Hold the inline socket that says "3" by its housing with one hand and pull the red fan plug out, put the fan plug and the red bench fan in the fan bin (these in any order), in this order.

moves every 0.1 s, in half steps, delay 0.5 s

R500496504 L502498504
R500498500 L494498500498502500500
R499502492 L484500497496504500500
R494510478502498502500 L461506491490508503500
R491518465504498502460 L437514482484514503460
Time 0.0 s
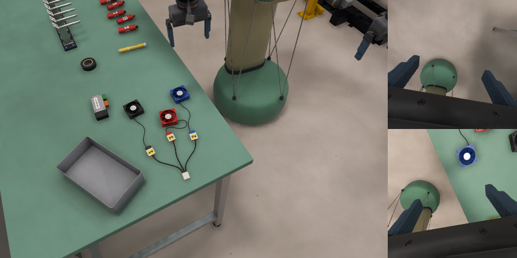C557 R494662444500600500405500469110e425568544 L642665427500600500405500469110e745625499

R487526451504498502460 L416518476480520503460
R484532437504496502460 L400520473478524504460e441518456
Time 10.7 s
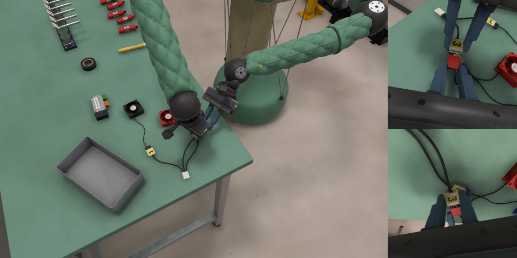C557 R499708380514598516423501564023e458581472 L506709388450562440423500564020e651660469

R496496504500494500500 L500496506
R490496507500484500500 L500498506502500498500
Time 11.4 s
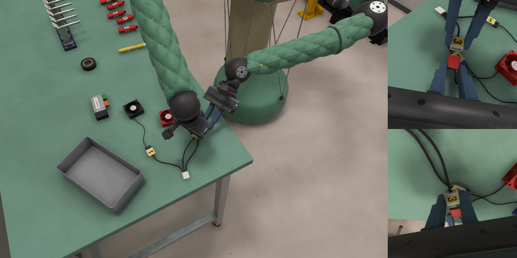C557 R498708380513598516421501561023e457582472 L506709389450562440423500564020e651660469

R465498509500448500500e499524488 L501504512508500493500
R464500505500448500500 L501504514508500493500
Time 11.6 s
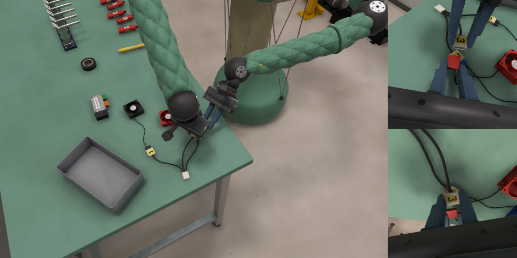C557 R495708381511598518413501550023e456583473 L506710390451564441423500564020e650659469

R464504503500448502500 L501504514508500493500
R466506500500448502500 L499504514508500493500
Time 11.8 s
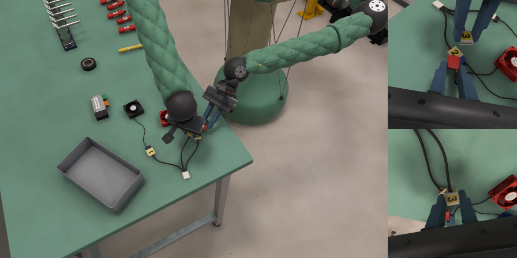C557 R492708382507598520405500533023e454584473 L506711391453567443423500564020e649658469

R466506500500450500500 L499504514508500493500e472494502
R472510502500462500500 L501502514508500493500e472498502
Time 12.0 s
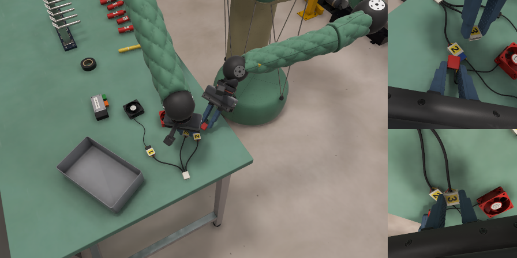C557 R488709382503598521401500513023e453585474 L506712392454570445423500564020e648657469

R480516503500474500500 L503502514508500493500e472502502
R490518505500488500500 L503502512508500493500
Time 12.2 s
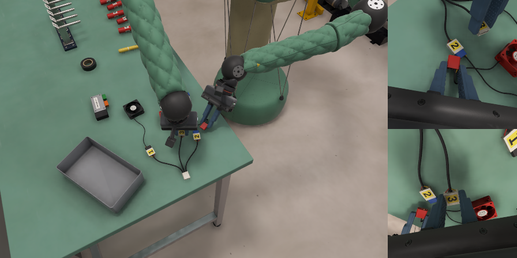C557 R484709382499598521400500493023e452586475 L506712393456572447423500564020e648656469

R496518504498496500500 L501502510506500496500
R500510504 L500500506504500498500
